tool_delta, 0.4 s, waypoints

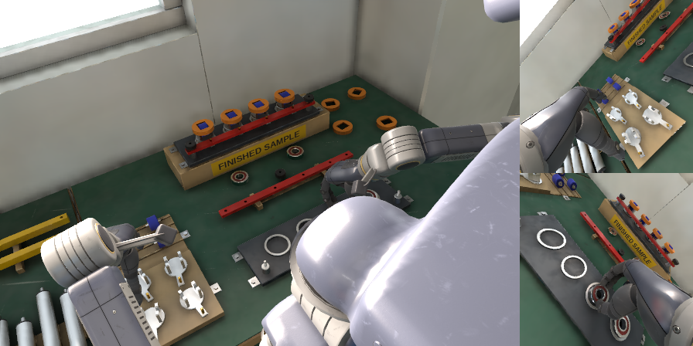R 127 711 653, 0 100 0, -76 0 65, 29, tips 15 24 124, 24 68 125, 7 68 125, -10 40 66, -21 39 60. L -272 609 425, 0 100 0, 25 0 -97, 96, tips 15 12 123, 23 -106 124, 6 -106 125, -10 -40 66, -21 -39 60. Base. Camera 760, -6 68 73, 100 8 0

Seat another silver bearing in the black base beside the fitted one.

R500500503500500500488t501507498i500497499m500497499r500500499l500500499 L500500500t500500500i499500500m500500500r500500500l500500500 B500500500
